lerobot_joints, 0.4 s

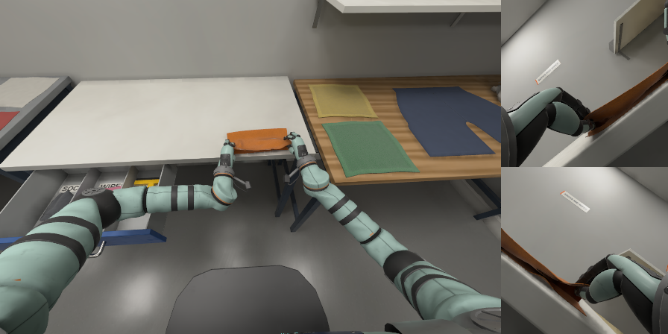R joints 22 31 -27 98 -57 -25 108, 605 -171 845, 82 25 -52, 53 2 85, 0, tips 13 35 104, 18 45 105, 4 43 105. L joints 60 32 -82 96 -17 -95 142, 582 38 844, 85 -11 -52, -53 -4 -85, 0, tips 12 -33 105, 18 -43 105, 3 -42 105. Torso joints 203. Base. Head -3 45. Camera 163 -5 1313, 57 -4 -82, -5 -100 1
{"right_j1.pos": 22.4, "right_j2.pos": 31.1, "right_j3.pos": -27.0, "right_j4.pos": 98.0, "right_j5.pos": -57.5, "right_j6.pos": -24.9, "right_j7.pos": 107.6, "right_grip.pos": 0, "right_thumb_x.pos": 12.7, "right_thumb_y.pos": 34.6, "right_thumb_z.pos": 103.8, "right_index_x.pos": 17.6, "right_index_y.pos": 45.1, "right_index_z.pos": 105.4, "right_middle_x.pos": 3.6, "right_middle_y.pos": 43.4, "right_middle_z.pos": 104.8, "left_j1.pos": 59.5, "left_j2.pos": 32.0, "left_j3.pos": -82.1, "left_j4.pos": 95.9, "left_j5.pos": -16.5, "left_j6.pos": -94.9, "left_j7.pos": 141.9, "left_grip.pos": 0, "left_thumb_x.pos": 12.0, "left_thumb_y.pos": -32.8, "left_thumb_z.pos": 104.7, "left_index_x.pos": 18.2, "left_index_y.pos": -42.9, "left_index_z.pos": 105.1, "left_middle_x.pos": 3.3, "left_middle_y.pos": -42.0, "left_middle_z.pos": 104.9, "t1.pos": 203.1, "forward.pos": 0.0, "left.pos": 0.0, "turn_left.pos": 0.0, "pan.pos": -3.0, "tilt.pos": 45.1}

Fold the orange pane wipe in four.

{"right_j1.pos": 22.4, "right_j2.pos": 31.3, "right_j3.pos": -27.0, "right_j4.pos": 98.2, "right_j5.pos": -56.9, "right_j6.pos": -25.1, "right_j7.pos": 107.3, "right_grip.pos": 10, "right_thumb_x.pos": 12.7, "right_thumb_y.pos": 28.7, "right_thumb_z.pos": 104.2, "right_index_x.pos": 17.5, "right_index_y.pos": 50.0, "right_index_z.pos": 105.2, "right_middle_x.pos": 3.1, "right_middle_y.pos": 50.2, "right_middle_z.pos": 104.7, "left_j1.pos": 59.5, "left_j2.pos": 32.1, "left_j3.pos": -82.0, "left_j4.pos": 96.0, "left_j5.pos": -16.5, "left_j6.pos": -94.9, "left_j7.pos": 141.9, "left_grip.pos": 11, "left_thumb_x.pos": 12.4, "left_thumb_y.pos": -28.6, "left_thumb_z.pos": 104.3, "left_index_x.pos": 17.4, "left_index_y.pos": -49.9, "left_index_z.pos": 105.2, "left_middle_x.pos": 3.3, "left_middle_y.pos": -49.2, "left_middle_z.pos": 104.8, "t1.pos": 203.1, "forward.pos": 0.1, "left.pos": 0.1, "turn_left.pos": 0.0, "pan.pos": -3.0, "tilt.pos": 45.1}
